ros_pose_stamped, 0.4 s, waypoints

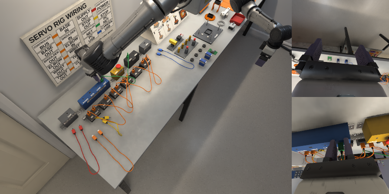R -287 -439 863, 38 0 -93, -1 100 0, 22. L 403 198 944, 0 0 -100, 0 -100 0, 94. Base. Camera 340 -798 1760, -32 40 -86, 79 62 0
right_pose: {position: {x: -0.2869, y: -0.4395, z: 0.8630}, orientation: {x: -0.003, y: 0.981, z: 0.000, w: 0.193}}
right_gripper: {position: 0.0218}
left_pose: {position: {x: 0.4026, y: 0.1978, z: 0.9440}, orientation: {x: -1.000, y: 0.000, z: 0.000, w: 0.000}}
left_gripper: {position: 0.0940}
base: {forward: 0.0000, left: 0.0000, turn_left: 0.000}

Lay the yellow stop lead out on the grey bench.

right_pose: {position: {x: -0.2803, y: -0.4371, z: 0.9127}, orientation: {x: 0.016, y: 0.993, z: 0.006, w: 0.114}}
left_pose: {position: {x: 0.4028, y: 0.1975, z: 0.9437}, orientation: {x: -1.000, y: 0.000, z: 0.000, w: 0.000}}
base: {forward: 0.0000, left: -0.0002, turn_left: 0.000}
